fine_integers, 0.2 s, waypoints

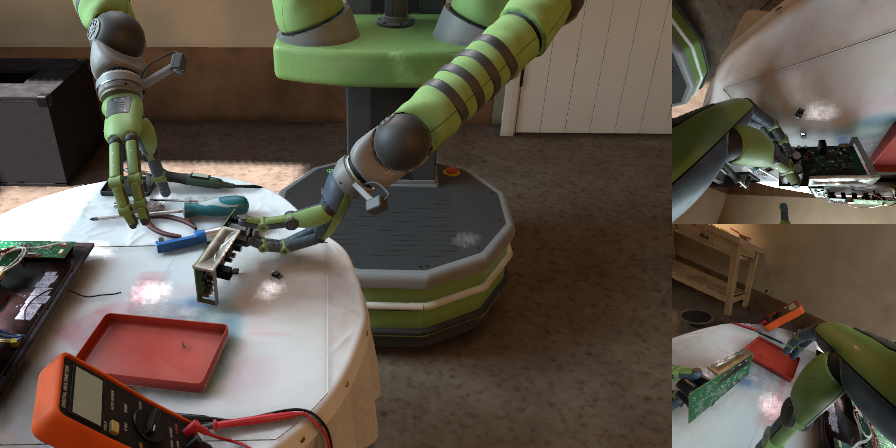R 763 -349 122, 24 22 -95, 97 4 25, 118, tips 15 -28 141, 23 110 144, 6 110 144. L 741 -215 66, 19 -98 -11, 34 -4 94, 27, tips 16 -20 147, 21 -59 145, 7 -65 142. Camera 1600 -34 604, -85 -6 -52, -6 100 -2
76303,-34894,12157,20997,22464,5036,11810,1517,-2773,14083,2313,11044,14414,623,11030,14423,74083,-21496,6577,16224,4415,-1058,2717,1571,-1954,14717,2139,-5883,14477,675,-6459,14201

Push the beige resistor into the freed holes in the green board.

76294,-34918,12158,20999,22461,5037,11810,1530,-2784,14094,2322,11067,14409,623,11053,14421,74232,-20917,6938,14919,4517,-1602,1209,1823,-4538,14619,1931,-3870,13590,686,-5890,13977
